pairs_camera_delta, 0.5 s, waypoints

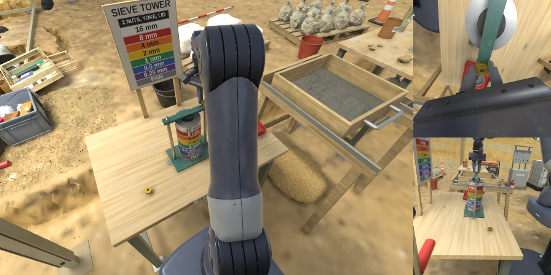R -7 -139 784, 1 66 75, -86 -38 34, 27. Base. Camera 779, 0 -65 -76

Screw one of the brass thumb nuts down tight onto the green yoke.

position x=+0 y=+0 z=+0 rotation rx=+0.3 ry=+39.0 rz=+44.6 grip=-27
